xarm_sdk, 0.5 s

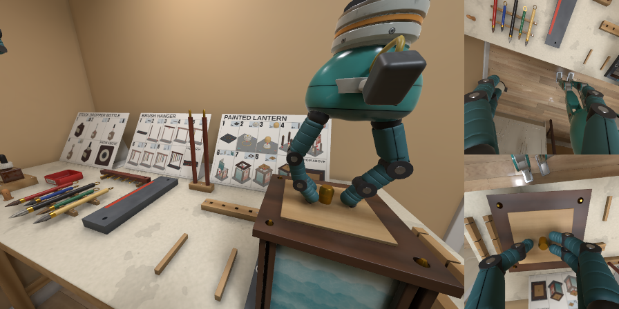R 380 -100 193, 4 3 -100, 30 95 4, 24, tips 0 -22 145, 12 20 146, -12 20 146. L 415 419 376, -1 0 -100, 1 -100 0, 126, tips 0 75 145, 12 -74 147, -12 -74 147. Base. Camera 201 7 291, 95 7 -29, 8 -100 0
right.set_servo_cartesian([380.4, -99.6, 193.2, 177.5, 1.8, 162.5])
right.set_gripper_position(163)
right.move_thumb(0.0, -21.6, 144.7)
right.move_index(11.5, 19.6, 146.3)
right.move_middle(-11.5, 19.7, 146.0)
left.set_servo_cartesian([415.3, 419.5, 376.4, -179.8, 0.6, 0.6])
left.set_gripper_position(850)
left.move_thumb(0.0, 75.1, 145.4)
left.move_index(11.5, -74.0, 146.6)
left.move_middle(-11.5, -74.0, 146.6)
base.move(0.0, 0.0, 0.0)

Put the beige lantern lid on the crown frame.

right.set_servo_cartesian([378.3, -99.8, 210.8, 177.5, 1.8, 162.5])
right.set_gripper_position(186)
right.move_thumb(0.0, -24.4, 146.4)
right.move_index(11.5, 20.3, 146.3)
right.move_middle(-11.5, 20.2, 146.6)
left.set_servo_cartesian([415.4, 419.4, 376.4, -179.8, 0.6, 0.6])
base.move(0.0, -0.1, 0.0)
